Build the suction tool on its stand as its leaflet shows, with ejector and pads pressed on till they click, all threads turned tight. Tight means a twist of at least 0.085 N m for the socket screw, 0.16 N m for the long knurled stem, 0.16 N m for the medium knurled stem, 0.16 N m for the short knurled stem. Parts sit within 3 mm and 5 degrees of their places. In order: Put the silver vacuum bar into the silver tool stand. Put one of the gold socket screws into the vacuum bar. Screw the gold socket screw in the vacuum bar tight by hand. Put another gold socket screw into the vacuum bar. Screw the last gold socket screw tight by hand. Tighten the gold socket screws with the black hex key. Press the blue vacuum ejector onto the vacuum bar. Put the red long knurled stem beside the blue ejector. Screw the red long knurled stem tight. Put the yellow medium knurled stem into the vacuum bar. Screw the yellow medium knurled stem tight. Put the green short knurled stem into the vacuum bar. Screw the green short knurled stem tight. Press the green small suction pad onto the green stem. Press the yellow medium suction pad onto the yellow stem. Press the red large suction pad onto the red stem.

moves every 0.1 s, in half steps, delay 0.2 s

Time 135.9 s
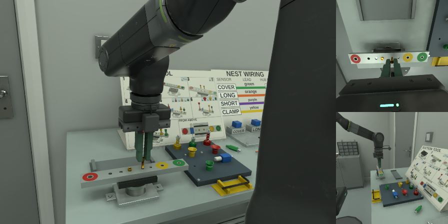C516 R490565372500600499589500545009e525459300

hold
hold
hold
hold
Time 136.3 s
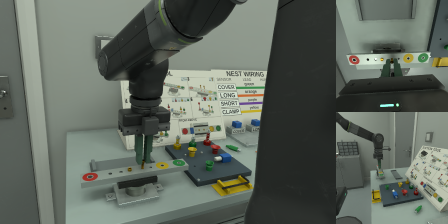C516 R490566372500600501589500545009e525459301

hold
R502498501
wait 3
R501506498
R501514498
R501518498
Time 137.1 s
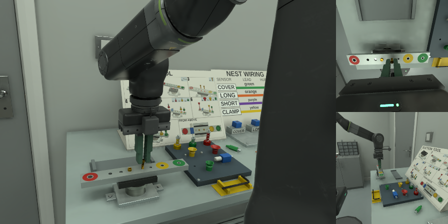C516 R490566372500600500589500545009e525459301

R500516500500502500500
R501508498500518500500
R502502501500540500500
R502502501500564500500
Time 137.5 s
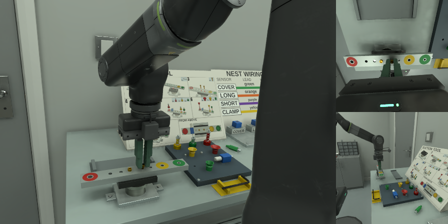C516 R490569372500600500589500545009e524460302

R502502501500584500500
R502502501502602501500
R502502501502616501500
R503502500500622500500
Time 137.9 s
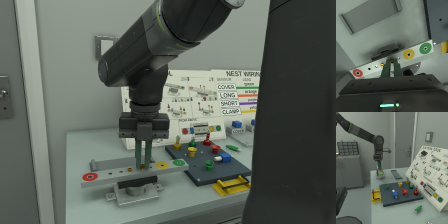C516 R490569372500600500600500503009e524460302

R503502500500622500500
R503502500500622500500
R503502500500622500500
R503502500500622500500
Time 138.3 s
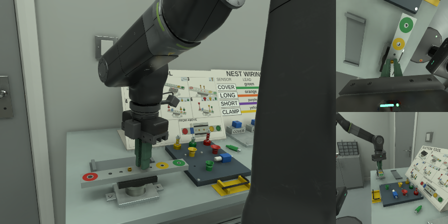C516 R489569372500600500567500426009e524460302

R503502500500622500500
R503502500500624500500
R503502500500624500500
R503502500500622500500
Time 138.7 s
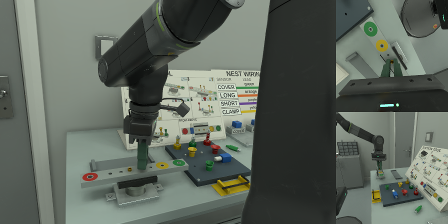C516 R489569372500600500484500401009e524460302

R503502500500622500500
R503502500500622500500
R503502500500622500500
R501502498500622500500
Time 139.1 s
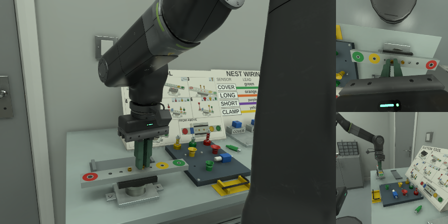C516 R490569372500600500413500451009e524460302

R501502498500624500500
R501502498500624500500
R501502498500622500500
R501502498500622500500
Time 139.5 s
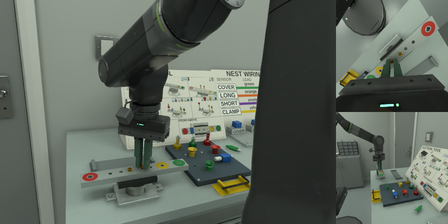C516 R490569372500600500407500538009e524460302

R501502498500622500500
R501502498502622501500
R501502498502622501500
R501502498500622500500
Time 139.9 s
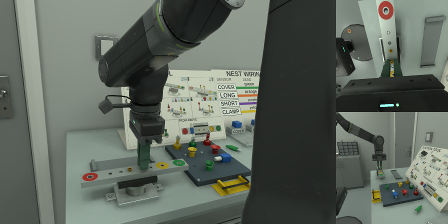C516 R490569372500600500472500596009e524460302

R501502498500614500500
R500502500500574500500
hold
R500502500500506500500
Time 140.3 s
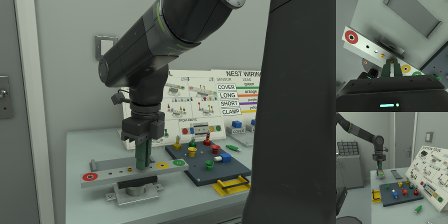C516 R490569372500600500555500583009e524460302

hold
hold
R500502500500480500510
R502502501500458500509
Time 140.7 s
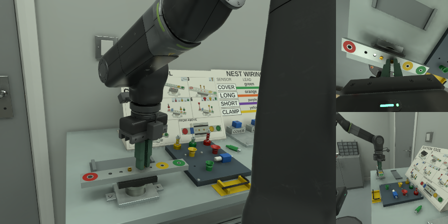C516 R490569372500600500566500575009e524460302

R500502500500434500500
R501502498500414500500
R501500498500398500500
R501498498500386500500
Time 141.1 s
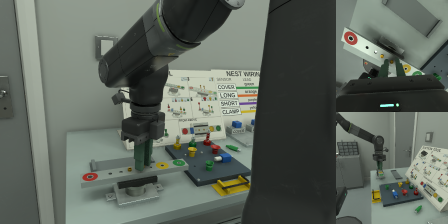C516 R490570372500600500542500591019e523460302

R500498500500380500500
R501498498500378500500
R501498498500378500500
R501498498500378500500
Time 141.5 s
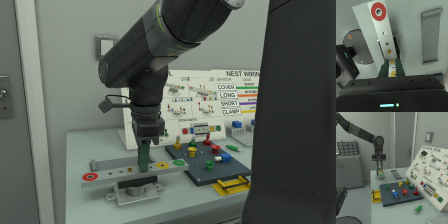C516 R490570372500600500463500593018e524460302

R500500500500380500500
R501500498500380500500
R501498498500378500500
R501498498500378500500
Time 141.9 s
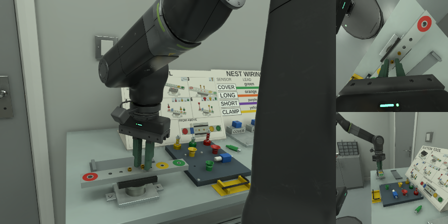C516 R490569372500600500404500529018e524460302

R500498500500378500500
R500500500501380498500
R503500500501380498500
R501498498500378500500
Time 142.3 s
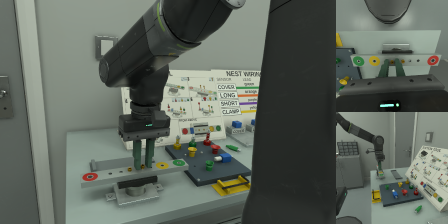C516 R490569372500600500418500443018e524460302

R501498498500378500500
R501498498500378500500
R501500498500378500500
R501498498500380500500
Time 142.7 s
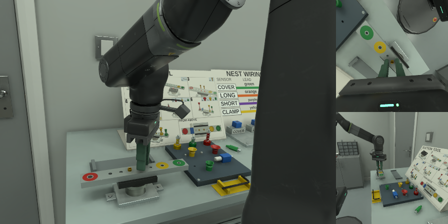C516 R490569372500600500493500400018e524460302

R501498498501380498500
R501498498501378498500
R501500498500378500500
R500500500500378500500
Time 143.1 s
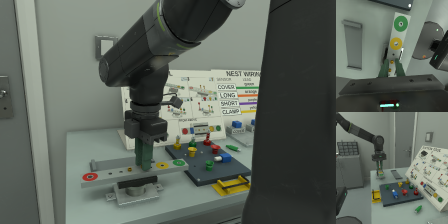C516 R490569372500600500573500432018e524460302

R500498500500380500500
R501498498500388500500
R501498498500428500500
R501500498500472500500
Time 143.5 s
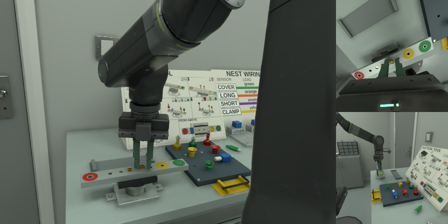C516 R490569372500600500599500515018e524460302

hold
hold
R501498498500520500482
R501498498500542500500
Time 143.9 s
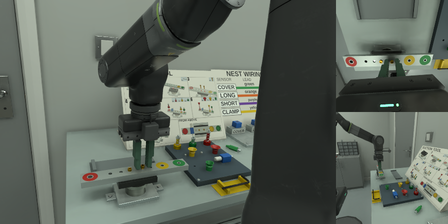C516 R490569372500600500589500546018e524460302

R500498500500566500500
R502500501500584500500
R502500501502602501500
R503500500502616501500
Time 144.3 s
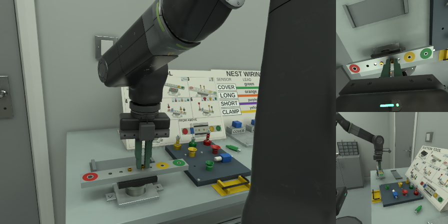C516 R490569372500600500598500519009e524460302

R503500500500622500500
R503500500500622500500
R503500500500620500500
R503500500500620500500
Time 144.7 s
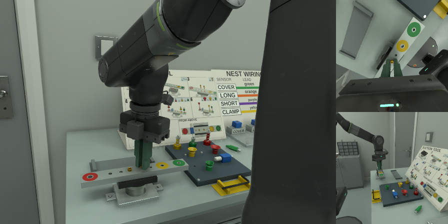C516 R490569372500600500581500442009e524460302

R503500500500622500500
R503500500500622500500
R503500500500622500500
R503500500500622500500
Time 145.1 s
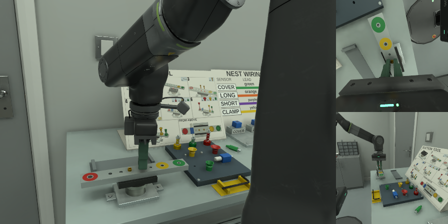C516 R489569372500600500505500400009e524460302

R503500500500620500500
R503500500500620500500
R503500500500622500500
R503500500500622500500
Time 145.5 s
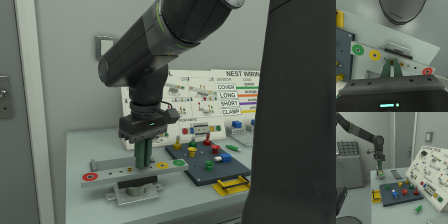C516 R489569372500600500425500433009e524460302

R501500498500622500500
R501500498500622500500
R501500498500620500500
R501500498500620500500
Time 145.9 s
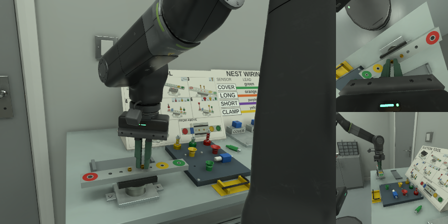C516 R490569372500600500401500517009e524460302

R501500498502622501500
R501500498502622501500
R501500498500622500500
R501500498500620500500
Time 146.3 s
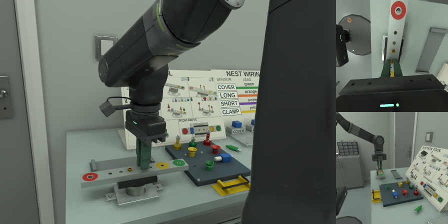C516 R490569372500600500452500588009e524460302

R501500498500620500500
R501500498500614500500
R500500500500572500500
R500500500500526500500
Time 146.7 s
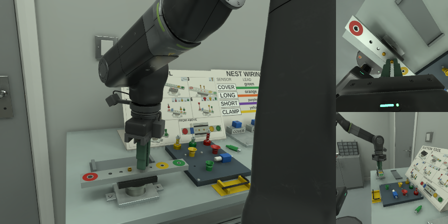C516 R490569372500600500538500592009e524460302

hold
hold
R502500501500482500510
R502500501500460500509
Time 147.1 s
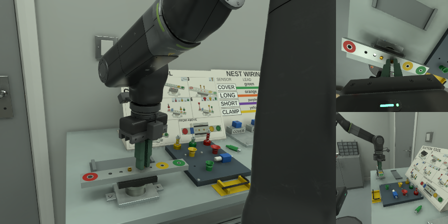C516 R490569372500600500565500576009e524460302

R500500500502434501500
R500500500502414501500
R501498498500396500500
R501498498500386500500
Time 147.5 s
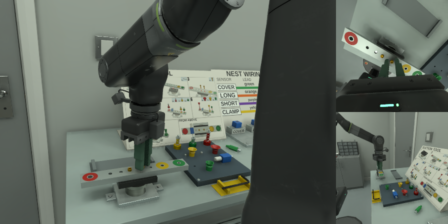C516 R490569372500600500542500591019e524460302

R501500498500380500500
R503500500500378500500
R503498500500378500500
R501498498500380500500
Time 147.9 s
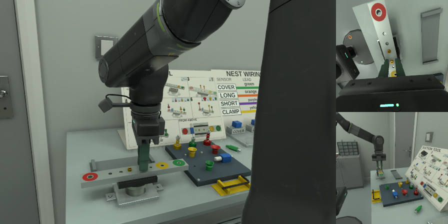C516 R490569372500600500463500593018e524460302

R501500498500380500500
R500500500500378500500
R500500500500378500500
R501498498501378498500
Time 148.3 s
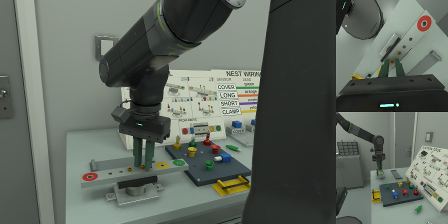C516 R490569372500600500404500529018e524460302

R501498498501378498500
R501498498500380500500
R501500498500380500500
R501500498500378500500
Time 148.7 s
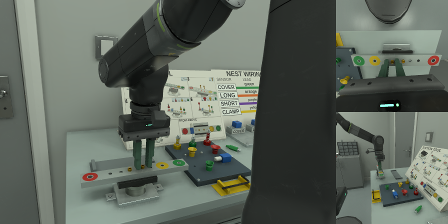C516 R490569372500600501418500443018e524460302

R501500498500378500500
R500498500500378500500
R500498500500378500500
R501500498501380498500
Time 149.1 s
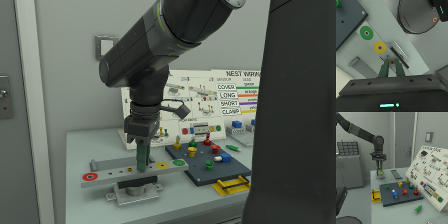C516 R490569372500600500493500400018e524460302

R501500498501380498500
R501498498500378500500
R501498498500378500500
R501500498500378500500
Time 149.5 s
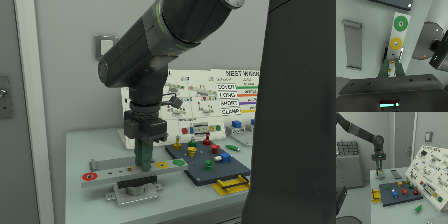C516 R490569372500600500573500432018e524460302

R501500498500378500500
R500498500500388500500
R500498500500430500500
R501500498500474500500
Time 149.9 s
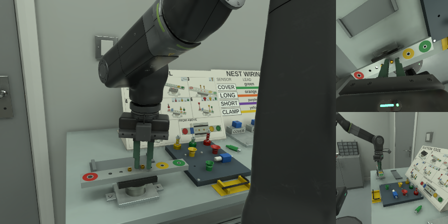C516 R490569372500600500599500516018e524460302

R501500498
hold
R501498498500504500483
R501498498500518500500
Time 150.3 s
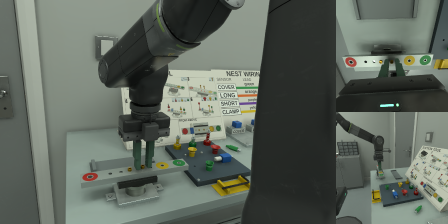C516 R490569372500600500589500546018e524460302

R501500498500538500500
R500500500500564500500
R501500498500586500500
R501500498502604501500
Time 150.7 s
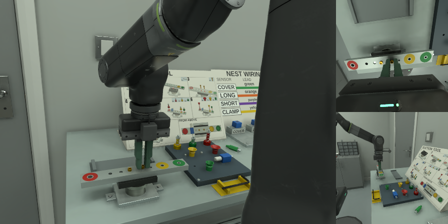C516 R490569372500600500594499533008e524460302

R503500500502614501500
R503500500500620500500
R503500500500622500500
R501500498500622500500
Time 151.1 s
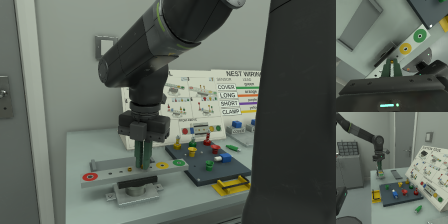C516 R490569372500600501592500462008e524460302

R501500498500620500500
R503500500500620500500
R503500500500622500500
R503500500500622500500
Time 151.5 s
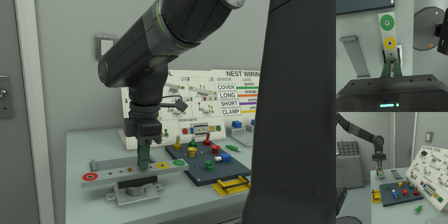C516 R490569372500600500528500404008e524460302

R503500500500620500500
R503500500500620500500
R503500500502622501500
R503500500502622501500
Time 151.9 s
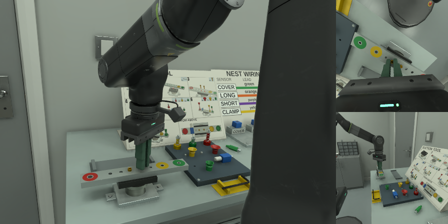C516 R490569372500600500442500418008e523460302

R503500500500622500500
R503500500500622500500
R503500500500622500500
R503500500500620500500
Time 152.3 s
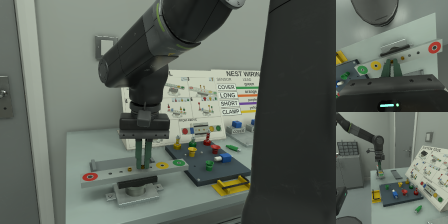C516 R490569372500600500400500494008e524460302

R503500500500620500500
R503500500500622500500
R503500500500622500500
R503500500500622500500
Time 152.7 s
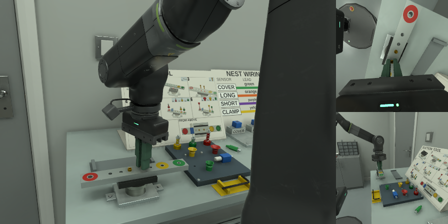C516 R490569372500600500433500574008e524460302

R503500500500622500500
R503500500500622500500
R503500500500612500500
R503500500500570500500
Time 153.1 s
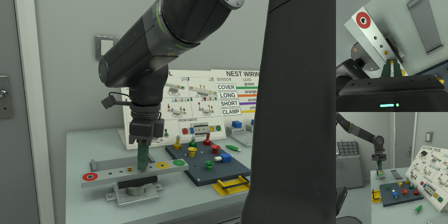C516 R490569372500600500517500599008e524460302

R503500500500526500500
hold
hold
R503500500500480500510
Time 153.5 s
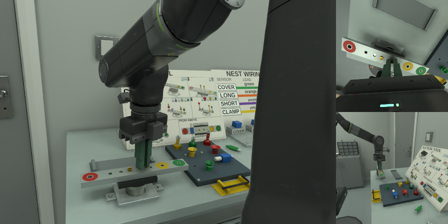C516 R490569372500600500565500576008e524460302

R503500500500458500500
R503500500501434498500
R501500498501414498500
R498498499500396500500
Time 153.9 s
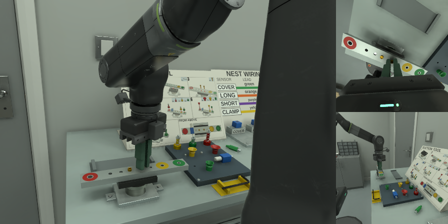C516 R490569372500600500554500584014e524460302

R500498500500386500500
R503500500500380500500
R501500498500378500500
R501498498500378500500
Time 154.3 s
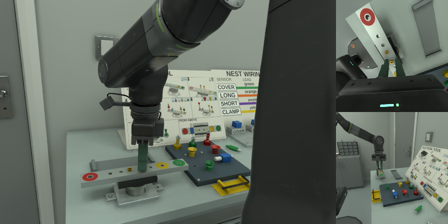C516 R490569372500600500485500599018e524460302

R501498498500380500500
R501500498500380500500
R500500500498378499500
R500498500498378499500
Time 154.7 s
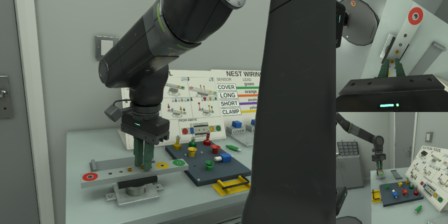C516 R490569372500600501413500550018e524460302

R501498498500378500500
R501500498500380500500
R501500498500380500500
R500500500500378500500
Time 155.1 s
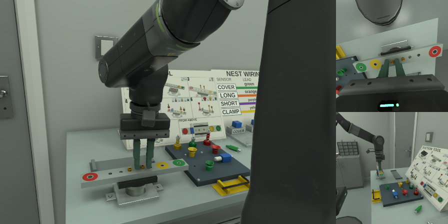C516 R490569372500600500407500463018e524460302

R501498498500378500500
R501498498500378500500
R501498498500378500500
R501500498500380500500
